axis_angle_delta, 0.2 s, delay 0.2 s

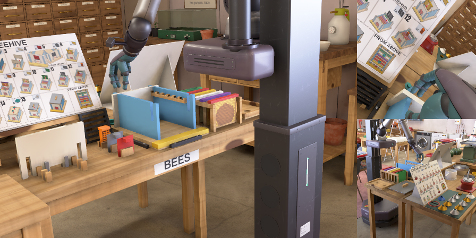R 547 118 182, 3 1 -100, 100 0 3, 34, tips 15 22 124, 24 71 125, 6 72 125, -10 40 65, -22 39 59. Base. Camera -788 969 501, 74 -62 -28, -65 -76 -5

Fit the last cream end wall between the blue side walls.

position: -4.1 10.5 -0.7; rotation: -0.43 0.90 0.04 0.6; gripper: 3.5; thumb: 0.0 0.0 0.0; index: 0.0 0.0 0.1; middle: 0.0 0.0 0.0; ring: 0.0 0.0 0.1; little: 0.0 0.0 0.0
base: 0.0 0.0 0.0
